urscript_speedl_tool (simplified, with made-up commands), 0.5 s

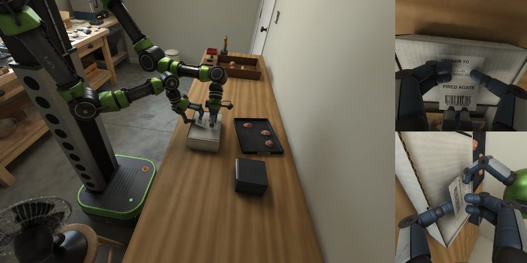R 39 562 735, 82 54 -16, 54 -84 -9, 15, tips 0 -18 130, 12 14 130, -12 14 131. L 100 585 725, 0 100 -1, -15 -1 -99, 29, tips 0 23 129, 12 -23 131, -12 -23 130. Base. Camera 1476, 3 66 75, 100 -5 0

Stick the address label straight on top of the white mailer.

right: speedl(in_tool([0.001, -0.002, -0.002, 0.00, 0.00, 0.00]), a=5)
right: rq_move(232)
right: set_thumb([0.000, 0.004, 0.000])
right: set_index([0.000, 0.002, 0.002])
right: set_middle([0.000, 0.000, 0.000])
left: speedl(in_tool([0.000, 0.000, 0.000, 0.00, 0.00, 0.00]), a=5)
left: rq_move(189)
left: set_thumb([0.000, 0.002, 0.001])
left: set_index([0.000, 0.000, 0.000])
left: set_middle([0.000, 0.000, 0.000])
set_base([0.000, 0.000, 0.000])
